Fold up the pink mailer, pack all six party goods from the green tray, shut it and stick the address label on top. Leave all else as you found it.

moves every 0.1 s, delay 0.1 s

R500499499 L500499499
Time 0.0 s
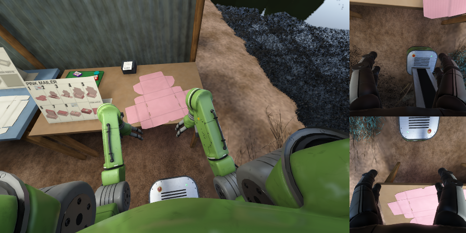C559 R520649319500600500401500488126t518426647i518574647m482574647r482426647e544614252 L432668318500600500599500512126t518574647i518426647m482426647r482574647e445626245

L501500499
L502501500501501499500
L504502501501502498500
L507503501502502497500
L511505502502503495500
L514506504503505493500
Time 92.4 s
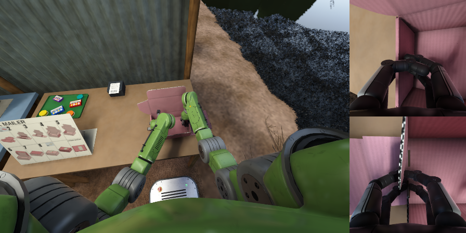C559 R521699356502599489401500483000t518484647i518498639m482507645r482493645e536629288 L462691346460586532592537514000t518499636i518522597m482484649r482509645e455632257

L500503498r500509503
L501500499t500501501
L501499499r500499500
Lt500497500r500492497
hold
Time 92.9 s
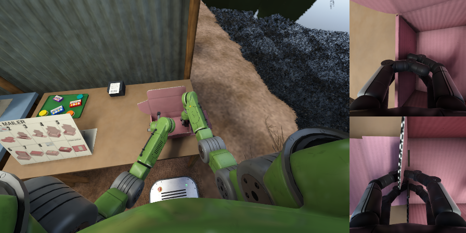C559 R522699356502599489401500483000t518484647i518498639m482507645r482493645e537629287 L462692345460584537592537514000t519505640i518522597m482486648r482518649e454633253

hold
hold
Lm500514494r500486494
hold
Lr500489496
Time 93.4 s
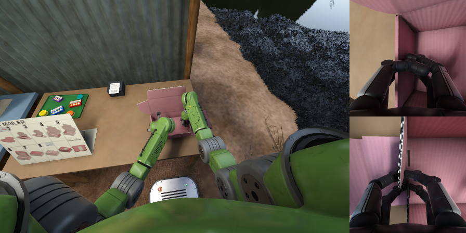C559 R522699356502599489401501483000t518484647i518498639m482507645r482493645e537629287 L462692345460584537592537514000t519504639i518522597m482487648r482512646e454633253

Lm500514495r500494498
hold
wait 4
L501502500
L501505500
L501507500
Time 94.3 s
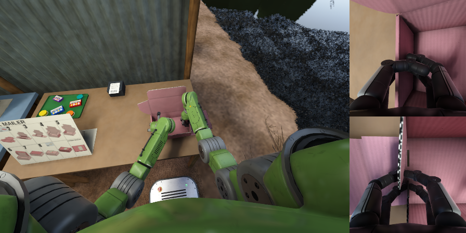C559 R522699356502599489401501483000t518484647i518498639m482507645r482493645e537629287 L462692345460584537592537514000t519504639i518522597m482487648r482511646e454633253

L501509499
L500511499r500496499
L500512499i500500501
L499513498r500496499
L499514498i500500502
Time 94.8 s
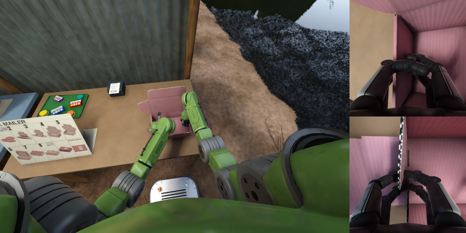C559 R521700356502599490401500483000t518484647i518498639m482507645r482493645e536629289 L463693346460583538591538514000t519504639i518522597m482485648r482508644e454634254

hold
L498513497
L497509497
L497505497
L498504497
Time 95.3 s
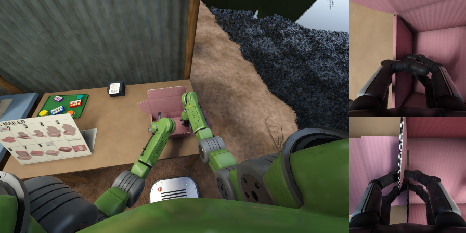C559 R521699356502599489401500483000t519484647i518498639m482507645r482493645e536629288 L463693346460583538591538514000t519504639i518522598m482485649r482508645e454634254

Li500500499
Li500499500
hold
L499504497i500498501
L499501497i500498502r500496498
L499498497i500498503
L499496497501500499500
L500496498502500498500i500500501
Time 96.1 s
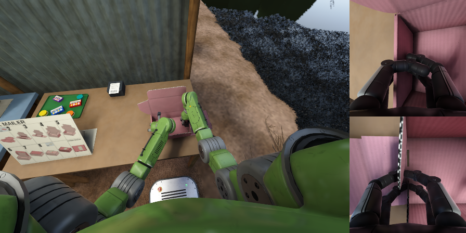C559 R521699356502599489401500483000t519484647i518498639m482507645r482493645e536629287 L462692345460584537592538513000t519504639i518521596m482486648r482509645e454633253

L500497499i500501501r500494497
L500498500501500499500i500501502
hold
Li500499503
Lt500490496m500508496r500489495
Li500498503m500513495r500487494
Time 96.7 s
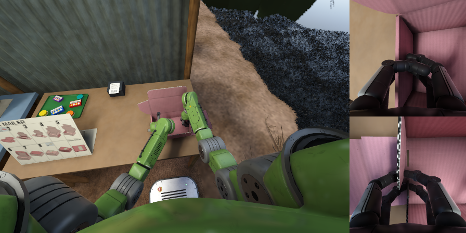C559 R522699356502599489401500483000t518484647i518498639m482507645r482493645e536629287 L462691345461584538592536514000t519504639i518523597m482487648r482510645e453634251

L500499499t500491496i500497503
Lt500489493i500498502m500515494r500491496
Lt500487492i500499501
Lt500487492i500500501r500493497
Lt500487491i500502500r500495497
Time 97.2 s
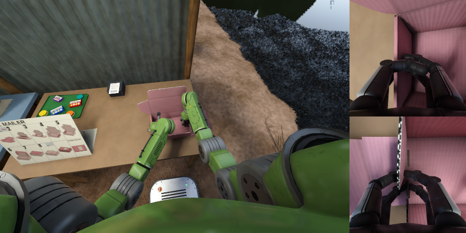C559 R521699356502599489401500483000t518484647i518498639m482507645r482493645e536629287 L463691345462584538592536514000t519498638i518520598m482485649r482506643e453633251

hold
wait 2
L499502499
L499505499
L499507499
L499507500t500496496i500502499r500495498
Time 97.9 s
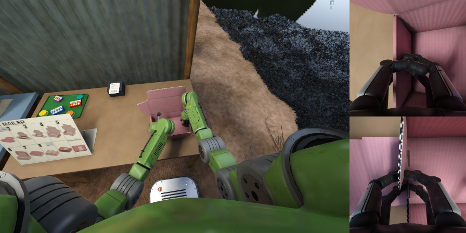C559 R521699356502599489401500483000t518484647i518498639m482507645r482493645e536629287 L463693345462584539592536513000t519496637i518520598m482484649r482505642e453634251

L499509499t499497496i500503498r500494497
L499511499i500505497r500493496
L499514499t499496496i500505497r500492496
L499515499t500495495i500506497r500492495
L498515498t500496497r500492496
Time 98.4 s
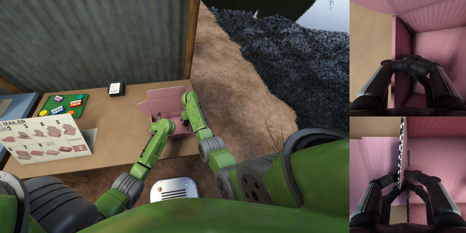C559 R521700356502599490401500483000t518484647i518498639m482507645r482493645e536629289 L463693346461583540592537514000t518495634i518521598m482483649r482503641e453634253

L498513498
L498508498
L497503498
L498502498
Lt501499502i500499500
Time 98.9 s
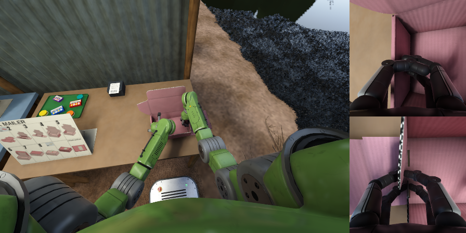C559 R521699356502599489401500483000t519484647i518498639m482507645r482493645e536629288 L463693345461584539592536514000t518496633i518522598m482482649r482503641e453634252

Li500498500r500492496
Li500497500
Lt500509505m500495500r500510504
Lt500512503m500490500r500509502
Lt500512503i500500501r500509502
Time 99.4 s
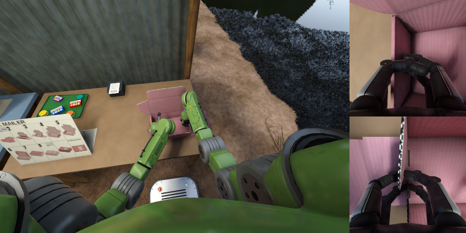C559 R521699356502599489401500483000t519484647i518498639m482507645r482493645e536629288 L463693345461584539592537514000t519501638i518520597m482480649r482505642e453634252

Lt500512501i500502502m500490500r500509501
Lt500512501i500503502m500489500r500510501
Lt500513501i500503501m500491500r500510501
L498503498t500513501i500503500r500510501
Li500502499r500510501
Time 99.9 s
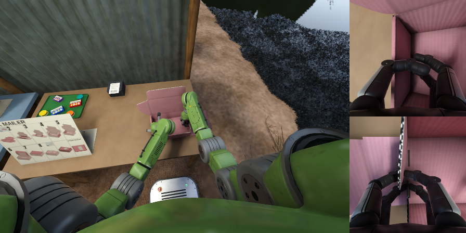C559 R521699356502599489401500483000t519484647i518498639m482507645r482493645e536629288 L463693345461584539592536514000t519521641i518523598m482465649r482520644e453634252

Li500500498r500510500
Li500497497r500510500
Lt500500499i500496499r500509500
Lt500499499i500494501
Lt500499499i500495504
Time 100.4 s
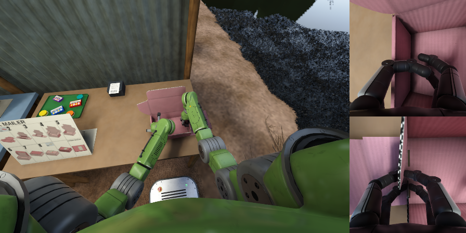C559 R521699356502599489401500483000t519484647i518498639m482507645r482493645e536629287 L463693345461584539592536514000t519528641i518522595m482464649r482534645e453634252

L498500498499500499500t500499499i500496507r500502500
L497489498497499494500t500499499i500498508
L496476499494498489500t500499499i500500505
L495470500493498486500i500503501
L495472500492498485500i500503497m500499499r500501501
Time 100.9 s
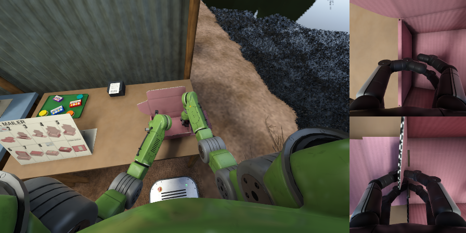C559 R522699356502599489401500483000t519484647i518498639m482507645r482493645e537629287 L462687345469589534595528514000t519526639i518519602m482464649r482537645e453632252

L496475500492498486500t500500499i500503496m500499498
L497475501492498486500i500501497m500499498r500501502
L499476499492498486500r500500501
L501477498493498487500i500500499m500499499
L502485498496499492500
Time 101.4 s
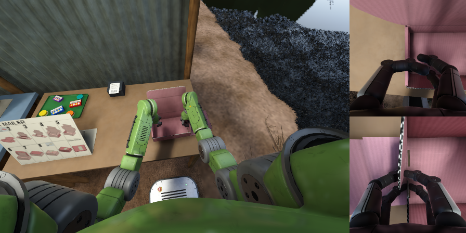C559 R521699356502599489401500483000t519484647i518498639m482507645r482493645e536629287 L461674344493598520599504515000t519526638i518521598m482463647r482538646e451627257

L501494499498499497500
hold
hold
Rt500504499i500499500m500496499r500504499 L517503503497501493500t500519508i500492522m500503500r500497500
Rt500501500i500499500m500499500r500501500 L534506506493501486500t500530508i500459549m500509500r500492500
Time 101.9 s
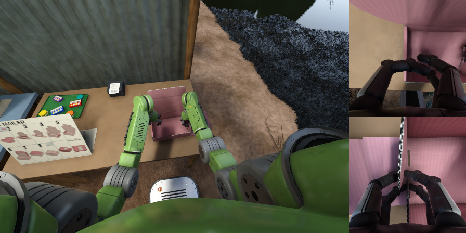C559 R522699356502599489401500483000t519484647i518498639m482507645r482493645e536629287 L462672344498599517599499516000t519527639i518521598m482463647r482538646e450625259

Rt500499500i500500499m500501500r500499500 L542508508492501483500t500523506i500459544m500512500r500488500
Ri500500499 L540513507492501483500t500512501m500512500r500488500
Rt500498500i500501500m500502500r500498500 L528523504495501488500t500504500m500507500r500489500
Rt500497500i500502500m500502500r500497500 L515532502498500493500t500501499m500505500r500495500
Rt500493500i500509502m500508501r500491501 L506538499t500494500m500504500r500496500
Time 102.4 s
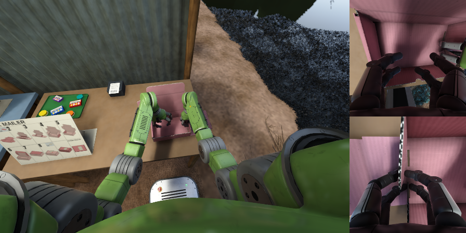C559 R521699355502599489401500483001t519483647i518500640m482509645r482492645e536629287 L481680347522598504596478515058t519555647i518481646m482476647r482523647e452625269

R500498499t500487500i500521505m500517502r500482502 L502538499500500498500t500488500
R501481500t500487499i500520505m500520501r500480502 L500534499t500484500
R501463500t500492499i500515504m500517501r500481502e500495501 L500527499t500487500e499503500
R501452500t500502500m500504501r500493501 L500521499t500488500
R503451499t500505500i500504501m500498500r500501500 L500516498t500488500
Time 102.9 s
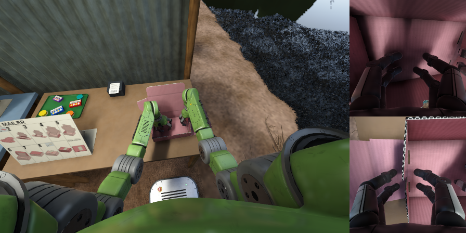C559 R522690355502599489401500483036t519470646i518522645m482529646r482471646e537628286 L482697347524597503596476516041t519537647i518480646m482480647r482520646e452630269

R514455501498500502500i500502501m500496500r500505500 L500509498t500488500
R528461503497500504500t500502500 L500507498t500488500
R540469505497500506500 Lt500495498i500507498m500507498r500490497
R546475507497500506500 Lt500488495i500518493m500518493r500478491
R550483508497500506500 Lt500484493i500524489m500524489r500473487
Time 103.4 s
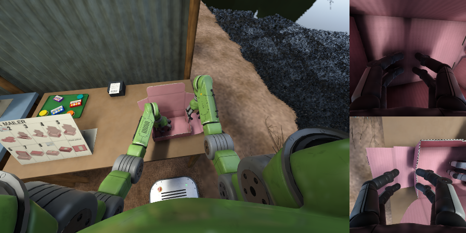C559 R534670357495599487402493483034t519475646i518525647m482526646r482475646e541621288 L482700348524597504596476516019t519521646i518486644m482486644r482515645e453630270

R552490508497500505500 Lt500489496i500514494m500515494r500485493
R552497509497499505500 Lt500507505i500482508m500486506r500514506
R551502509498499505500 Lt500508505
R551504510498500504500 Li500483506m500486505
R549507510498500504500 Li500487504m500487504r500506501
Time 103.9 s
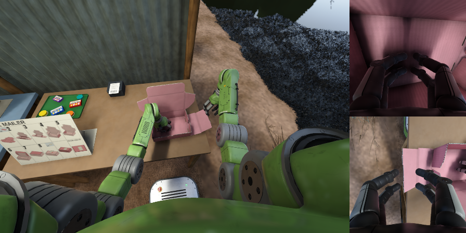C559 R560668361485597482403482483034t519475646i518525647m482525646r482475646e552614296 L482700347524597504596475516013t519519646i518490644m482489644r482516646e452630269

R543516509499500505500 Li500487503m500487503
R533529507499500505500 Li500486504m500486504
R517540503498500504500 Li500486504m500486504
R503544500499500504500 Li500486504m500486504
R496530498 Li500486504m500485504
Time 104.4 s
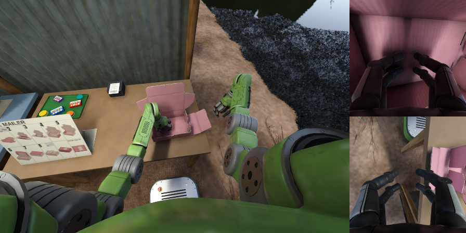C559 R576682364475594477406471484034t519475646i518525647m482525646r482475646e564612306 L482699348524597504596475515019t519520647i518485645m482484645r482520646e452630270

R496511499 Li500485504m500485504
Li500485504m500485504
Li500485504m500485504
Li500485504m500485504
Lm500485504
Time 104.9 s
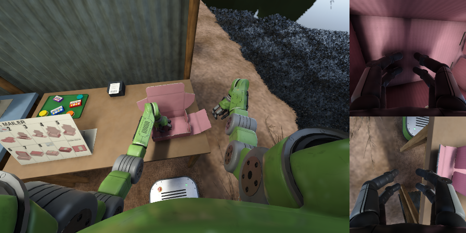C559 R576687364474594478406471484034t519475646i518525647m482525646r482475646e565615307 L482699348524597504596475515022t519520647i518481646m482481645r482520646e452630270

Lm500485504
Li500485504
Lm500485504
hold
Lm500485504
hold
Rt500509500i500512501m500513501r500507501
Rr500514496 Lm500485504
Ri500512500m500512500r500514495
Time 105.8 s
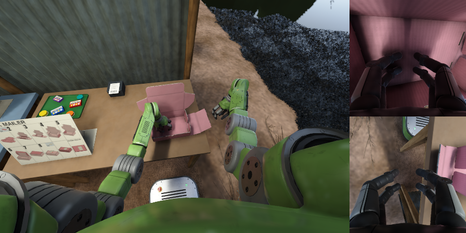C559 R576687364474594478406471484034t519477647i518527647m482528647r482476647e565615307 L482699348524597504596475515023t519520647i518480646m482480646r482520646e452630270

Ri500511499m500510499r500514495
Ri500509499r500513494
Rr500513493 Li500485504m500485504
Rm500502500r500512493
Ri500501500r500512492
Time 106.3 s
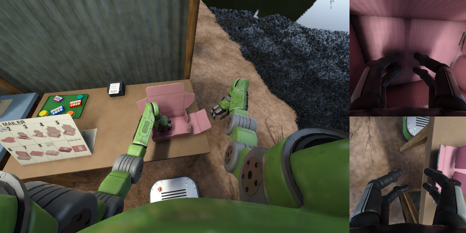C559 R576687364474594478406471484044t519484646i518543647m482543646r482498638e565615307 L482699348524597504596475515023t519520647i518480646m482480646r482520646e452630270

Rr500511492
Rr500511491
Rr500510491
Rr500509490
Rr500507492
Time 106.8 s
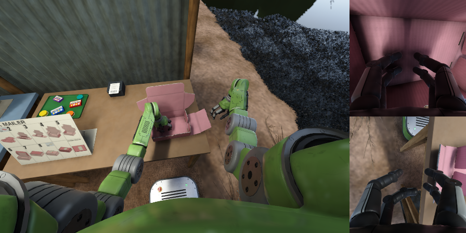C559 R576687364474594478406471484045t519484646i518544647m482544647r482515626e565615307 L482699348524597504596475515023t519520647i518480647m482480647r482520646e452630270

R495506500498499501500r500504493
R491520501495498503500r500502494
R483527500494498504500r500501495e502484523
R475523498496499503500r500501495
R470516496497499502500r500501495
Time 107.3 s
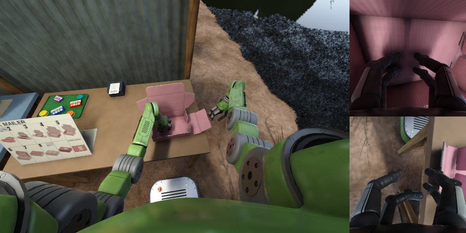C559 R572694364471592472407466484045t519484646i518544647m482544647r482522615e566611313 L482699348524597504596475515023t519520647i518480647m482480647r482520646e452630270

R468509494497499502500r500501495
R471505495498500503500r500500495
R476503496499500504500r500500495
R483499496500500504500t500502498r500500495
R486492496502501505500t500504497r500500495
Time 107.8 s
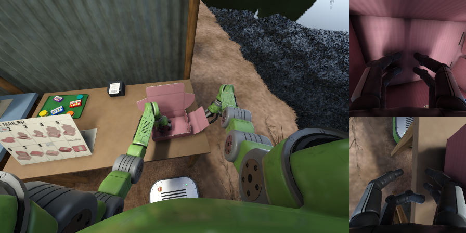C559 R558699362467589468409461485045t519484647i518544647m482544647r482523607e561613314 L482699348524597504596475515023t519520647i518480647m482480647r482520646e452630270

R486487496504503506500r500500495 Li500485503
R484483495506504506500t500503497r500499495
R482481494507504506500t500503497r500499495
R480480494506504505500
R478480494505503503500t500503497m500502500
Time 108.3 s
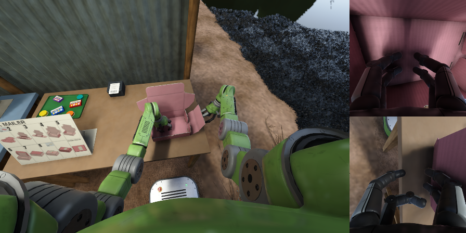C559 R550693361458587477413454485039t519489642i518544647m482543647r482522599e557621303 L482699348524597504596475515023t519520647i518480647m482480647r482520646e452630270

R476481495505502501500m500503500 Lm500485503
R475483495504502500500t500502497m500504500
R475485495t500502498m500505500
R476487495t500501498m500506500
R478490496t500501499
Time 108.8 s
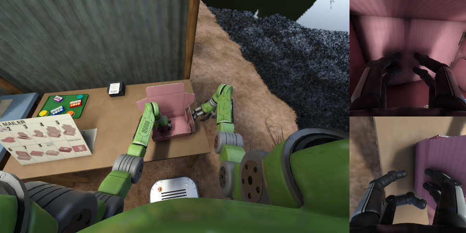C559 R539684359455588486413453485036t519492638i518544647m482544647r482522597e552625292 L482699348524597504596475515023t519520647i518480647m482480647r482520646e452630270

R478495496m500506499 Li500486502
R476500495m500504499
R475504495500500500500m500502499
R475508495501500499500m500503500
R479509495503501497500m500505501
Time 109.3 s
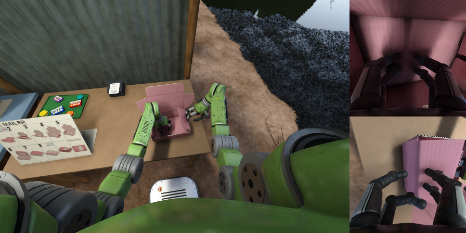C559 R527681357455588486413453486035t519493637i518544647m482543645r482522597e548627289 L482699348524597504596476515026t519520647i518477647m482478647r482520646e452630270

R487508496505501493500m500503502 Li500489503m500488503
R493505497507502490500m500500502 Li500490503
R496504498508502490500m500497502 Lm500488503
R497504498508502489500m500498500 Li500491503m500489503
R497505498508502489500
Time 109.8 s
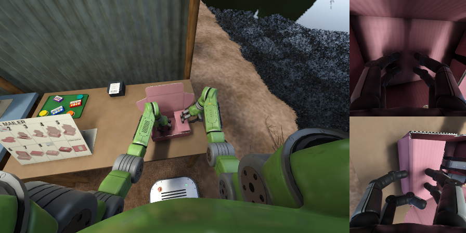C559 R522684356465594495408465484035t519493637i518545646m482546647r482522597e544631282 L482699348524597504596476515026t519520647i518478647m482478647r482520646e452630271

R497505498508502488500i500499501m500499498 Li500491503m500489503
R497505498508501488500m500500499 Li500492503m500489503
R496506498509501487500i500498501 L498509496m500489503
R496509498510501485500t500500497i500497501
R497509498509500486500t500499498i500495501 Li500492503m500489503
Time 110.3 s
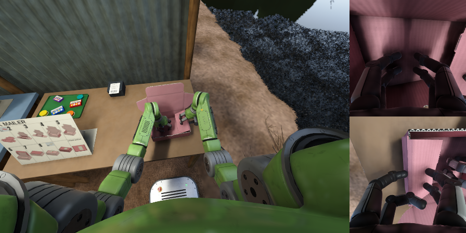C559 R521686355484598509402486483037t519493637i518546647m482544646r482522597e541634274 L482699348524597504596476516025t519520647i518479647m482479647r482520646e452630271

R498506498505500492500t500499498i500494500
R499503499t499502497 Lm500490503
Rt499505496i500497499 Li500493503
Rt500509495i500500499
hold
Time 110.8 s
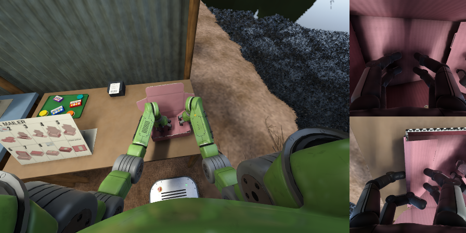C559 R521688355496598517402499483036t518491634i518542647m482544646r482522597e540635270 L482699348524597504596476516024t519520647i518479647m482480647r482520646e452630270

R498501500503500496500
R496501500508500491500t501503502i500501501 Li500493502
R495502500511499488500t501504501
R495503499512499487500t501507500i500501502
R496506499512499487500t500510496i500498502 Li500494502
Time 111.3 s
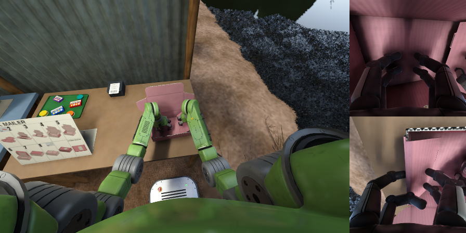C559 R520688356506597526402510482039t519491636i518546646m482544646r482522597e539636267 L482699348523597505596476516025t519520647i518479647m482479647r482520646e452630271

R496507498512498488500t499512493i500496501
R496507498512497489500t498511494i500493500
R496507498511497490500 Li500495502m500490502
R495507499508499492500 Lm500491502
hold
